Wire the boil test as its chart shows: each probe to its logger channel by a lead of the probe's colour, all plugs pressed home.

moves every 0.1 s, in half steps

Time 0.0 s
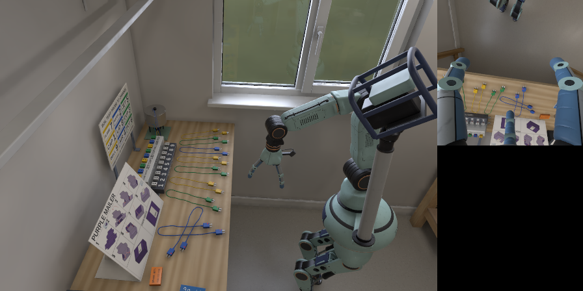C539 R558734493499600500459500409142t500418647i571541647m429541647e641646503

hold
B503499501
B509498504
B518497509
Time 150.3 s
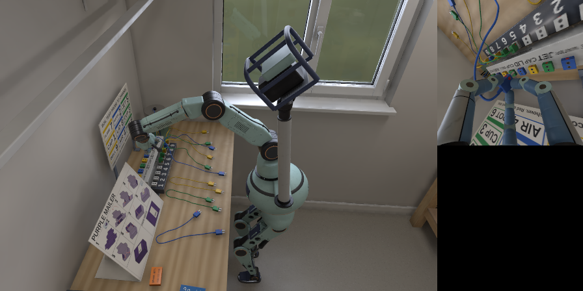C539 R413754561501582558411526464018t500478646i508505643m482509646e494679538

R434570501511484493500t501507497i499499499m506493496
R461552501t501507497i497498498m509492495
R486530504t501508496i495497497m511491494
R497516503t501508497i497498499m509492495
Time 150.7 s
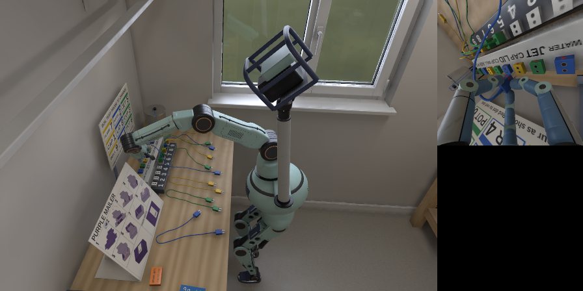C539 R403766562499579562414531459016t500479646i507504642m483510646e485692536

Rt501505498i503501502m503494498
hold
hold
hold
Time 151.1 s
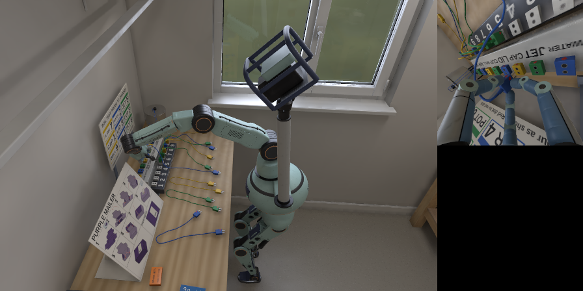C539 R403766562499579562414531459018t500479646i509505643m482510646e485692536

R500506500499504502500
R499512502498508506500
R499512502
R499508502499502502500
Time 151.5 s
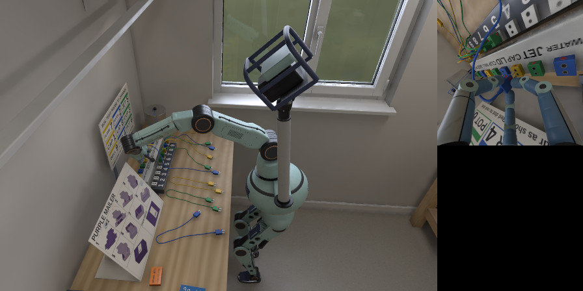C539 R403768562499579561412528462018t500479646i509505643m482510646e485693536

R500506500
R500506500
R500506500
R500504500
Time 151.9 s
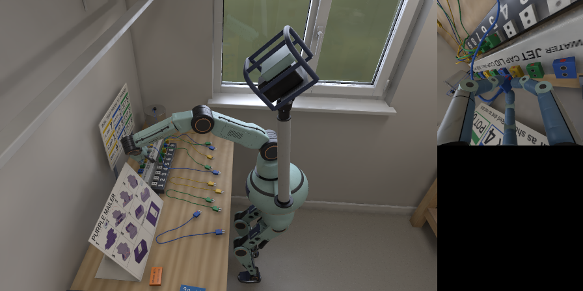C539 R403770562499579561412528462018t500479646i509505643m482510646e485693536

R501502498498500499500
R501504496t501504499m505494498
R499504496496500501500
R499506496494500500500
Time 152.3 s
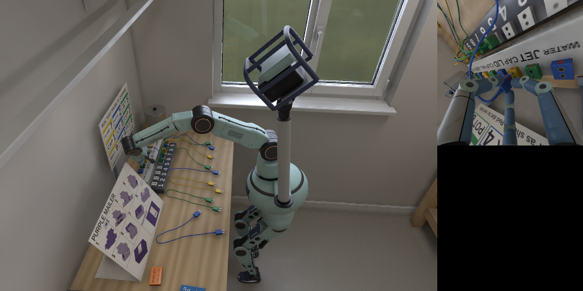C539 R403770561499580560412528461019t500479646i509505643m482509646e485693536

Rt501506498i498499499m508493496
Rt501508497i497498498m510493495
Rt501509496i495498497m511492494
Rt501510496i495497497m512491494
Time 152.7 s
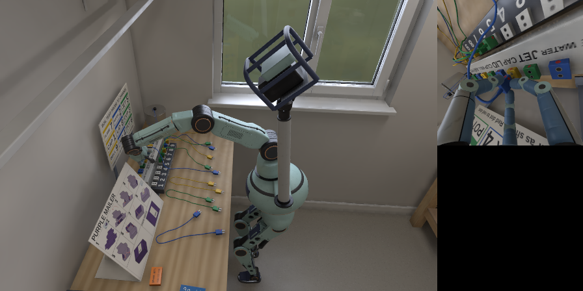C539 R403770561499581558412527461016t500479646i507503642m482509646e485693537

Rt501511495i495497497m514490492
Rt501512495i495497497m515489491
R499508502m515488491
R501512503
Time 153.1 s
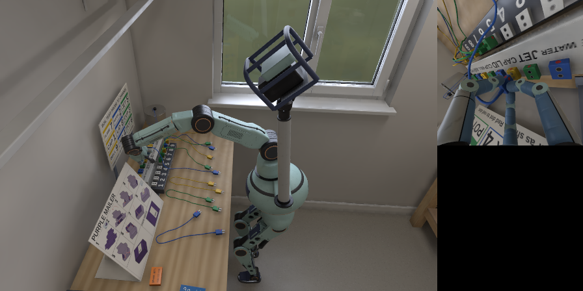C539 R403771561499581558412527461011t500480646i501500639m484510645e485693537

R501512503
R500510500
hold
hold
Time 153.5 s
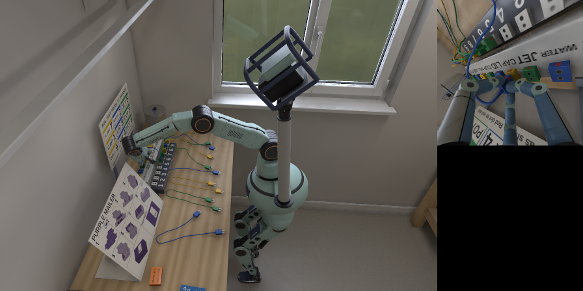C539 R403772561499581558412527461010t500480645i501500638m484510645e485693537

hold
R499504502t501517492i494497496m521484486
R500500500t500513494i495497496m517487490
R500500500t500504498i499499499m506495497
Rt500498500i503501501m499500500
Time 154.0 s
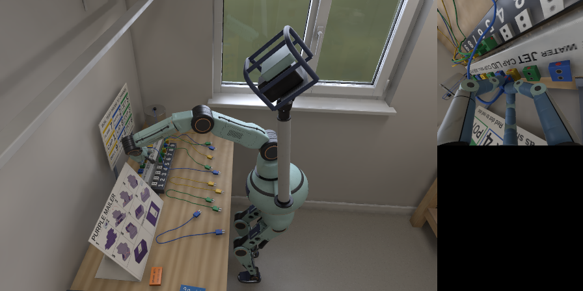C539 R403771561499581558412527461011t500480645i499499637m484511646e485693537

Rt500496500i505503502m497501500
Rt500495500i507504502m496502500
Rt500493501i515509506m495502500
Rt500496501i517510507m495502501
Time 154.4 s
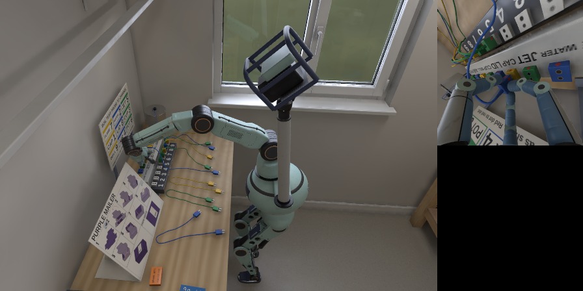C539 R403772561499581558412527461021t500475646i506503639m480513646e485693537

Rt500499501i515509507m498500501
R500498500497502501500t500498500i512507504m497501500
R499498504486510510500i508505502m498501500
R499496508472520520500t500497500i506504501m497502500
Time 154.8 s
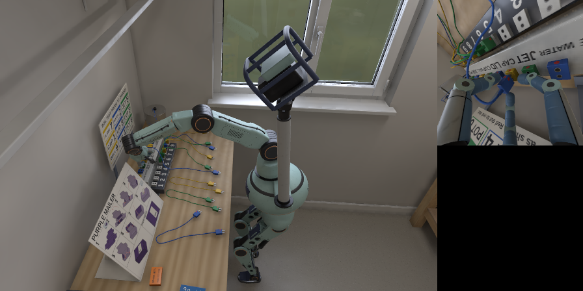C539 R403771561499583556411525462036t500473646i521512646m477514646e485692538

R503494516460528524500
R505494516452534530500t500500501i501501500m500500501
R507494515448536533500t500501500m500499500
R511494512447536532500t500503500i498499500m503498500
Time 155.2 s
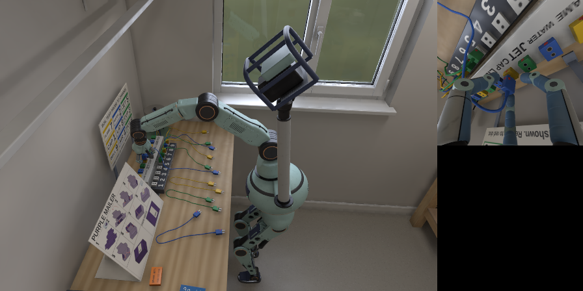C539 R403771564489596526402493482042t500471647i525515646m475515647e492681547

R511494510452532530500t500506498i493496498m507496497
R507496511460526524500t500505500i497498500m504498500
R504498508476516515500t500504500i497498500m504498500
Rt500505499i494496498m506496498
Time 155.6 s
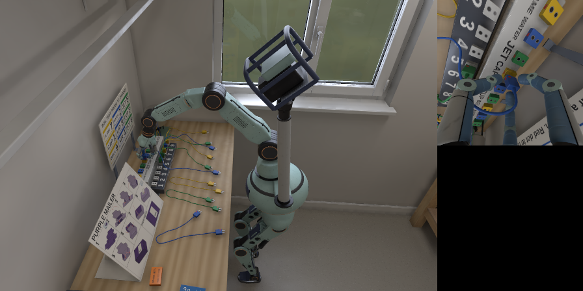C539 R405770565474597502404474506032t500476646i521512646m479512646e499673554

R500500500t500501500i499499500m501499500
Rt500506498i493496497m507496497
Rt500502501i499500502m501500502
Rt500509501i493496502m507496502
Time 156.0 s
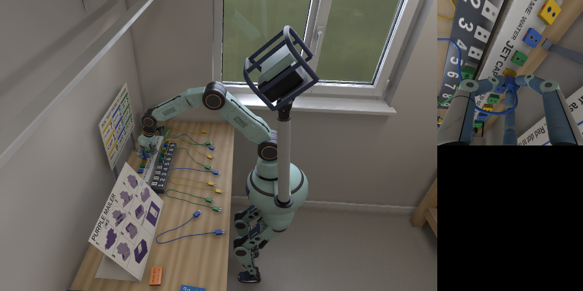C539 R405770565474597502404474506021t500481645i516509645m484509645e499673554

Rt500502499i497498499m503498499
Rt500512494i485491491m516491491
Rt500501500i498499499m502499499
Rt500508497i489494495m511494495
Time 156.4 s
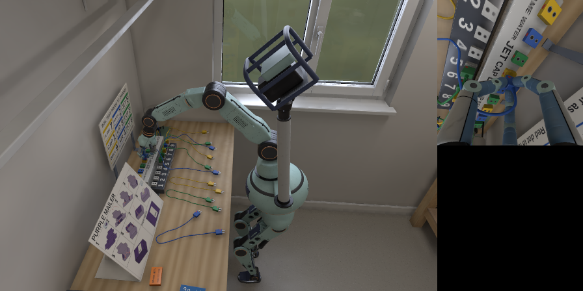C539 R405770565474597502404474506012t500486644i513506645m488506645e499673554

Rt500515494i480490489m520490489
Rt500520489i474486482m525487482
Ri475487483m524487483
Rt500517490
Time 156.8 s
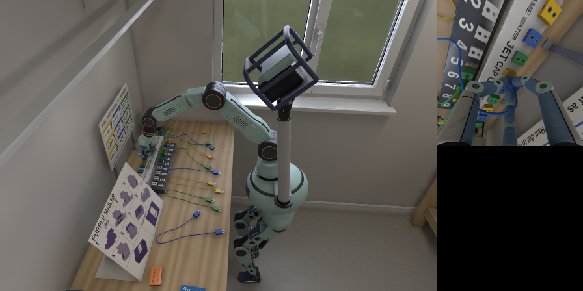C539 R405770565474597502404474506009t500488645i512506645m489505645e499673554

Rm524488483
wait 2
R498496499
R498490499
R500480500
R506472500
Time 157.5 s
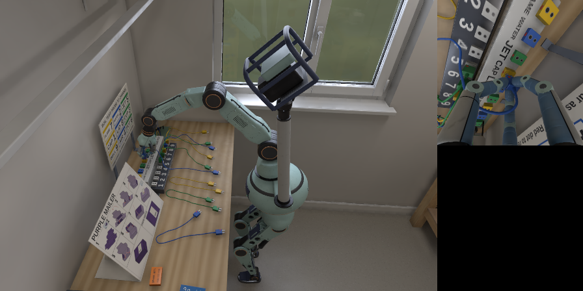C539 R405768565474597502404474506009t500488645i512506645m489505645e499673554

R530474498
R554486496501500498500
R576508494501502496500
R580534494502502494500
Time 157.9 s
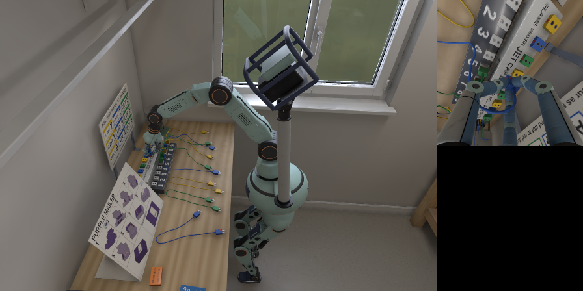C539 R415766564475597502403475506009t500488645i512506645m489505645e507665553

R561550496
R530554498i475488483m525489483
R513542498
R504522499
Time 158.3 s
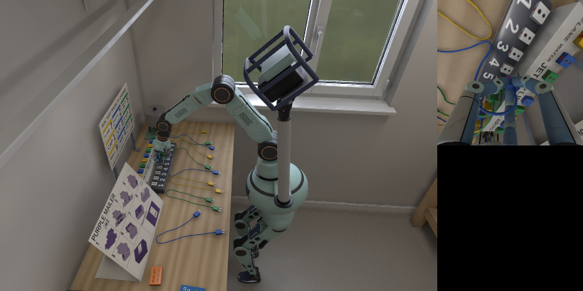C539 R424776564477597503403477507009t500488645i512506645m489506645e508665553

hold
R500502500
hold
hold
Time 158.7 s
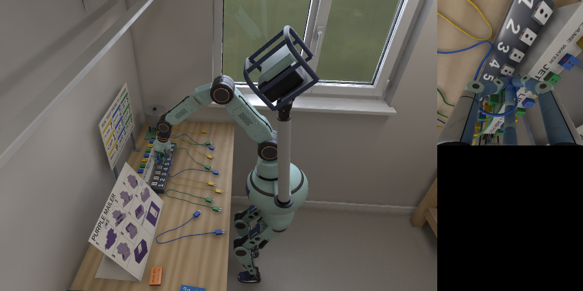C539 R424777564477597503403477507009t500488645i512506645m489506645e507665553

R500508500499498497500
R500514500
R500514500
R500510500i475489483
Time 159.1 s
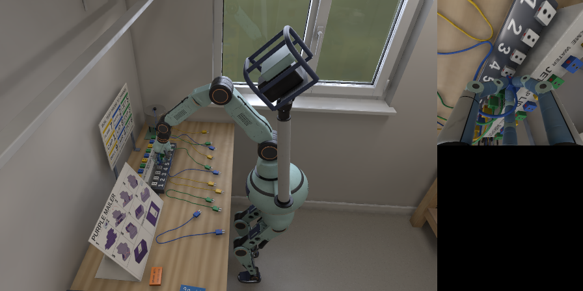C539 R424779564478598502403478506009t500488645i512506645m489506645e506666554

R500508500
R500506500
R500508500
R500508500
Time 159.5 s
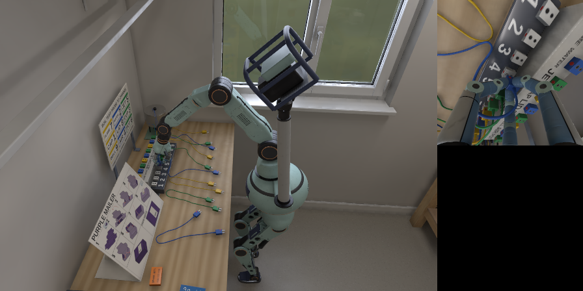C539 R424781564478597502403478506009t500489645i512506645m489506645e505667554

R500506500
hold
hold
R500510500t500517490i473488481m527488481
R500516500
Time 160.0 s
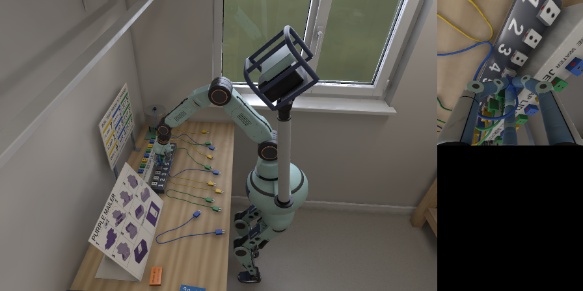C539 R424781564478597502403477506009t500489644i512506645m489506645e505667554

R502522501501500498500
R503524499
R503526499t500517490i472488480m528488480
R500528500
